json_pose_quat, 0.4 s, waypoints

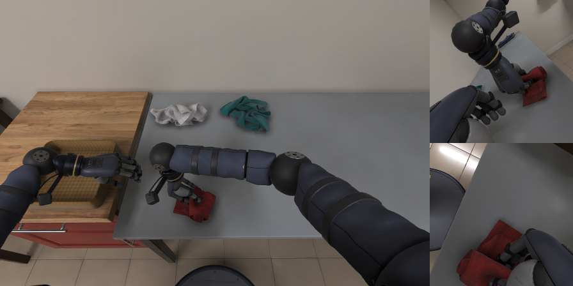R 380 66 843, -18 -71 -68, 17 66 -73, 8, tips 15 33 125, 22 56 126, 4 57 125, -13 51 122, -28 52 109. L 418 275 903, 7 -37 -93, -16 91 -38, 50, tips 15 -15 124, 21 -79 126, 4 -79 125, -12 -79 122, -28 -82 109. Base. Head 0 52. Camera 125 1 1477, 62 0 -79, 0 -100 0
{"right": {"position": [0.380, 0.066, 0.843], "rotation": [0.050, -0.114, -0.909, 0.398], "gripper": 0.008, "thumb": [0.015, 0.033, 0.125], "index": [0.022, 0.056, 0.126], "middle": [0.004, 0.057, 0.125], "ring": [-0.013, 0.051, 0.122], "little": [-0.028, 0.052, 0.109]}, "left": {"position": [0.418, 0.275, 0.903], "rotation": [0.018, -0.086, 0.978, -0.190], "gripper": 0.050, "thumb": [0.015, -0.015, 0.124], "index": [0.021, -0.079, 0.126], "middle": [0.004, -0.079, 0.125], "ring": [-0.012, -0.079, 0.122], "little": [-0.028, -0.082, 0.109]}, "base": [0.000, 0.000, 0.000], "head": [0.002, 0.907]}

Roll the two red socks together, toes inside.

{"right": {"position": [0.380, 0.069, 0.841], "rotation": [0.048, -0.113, -0.914, 0.387], "gripper": 0.000, "thumb": [0.016, 0.051, 0.119], "index": [0.021, 0.046, 0.123], "middle": [0.005, 0.052, 0.123], "ring": [-0.013, 0.050, 0.122]}, "left": {"index": [0.021, -0.080, 0.126], "middle": [0.004, -0.080, 0.125], "ring": [-0.012, -0.080, 0.122]}}
